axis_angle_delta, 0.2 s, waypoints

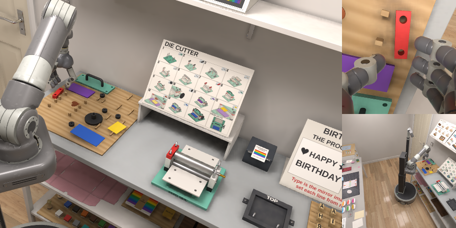R 320 575 63, -7 -1 -100, -77 64 4, 38, tips 0 -31 176, 30 29 178, 0 30 178, -30 29 178. Camera 45 -854 1011, 45 66 -60, 88 -46 15

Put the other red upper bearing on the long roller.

position: 0.1 -0.2 -2.2; rotation: -0.11 0.60 -0.79 0.5; gripper: 3.7; thumb: 0.0 0.0 0.0; index: 0.0 0.1 0.0; middle: 0.0 0.0 0.0; ring: 0.0 0.0 -0.1
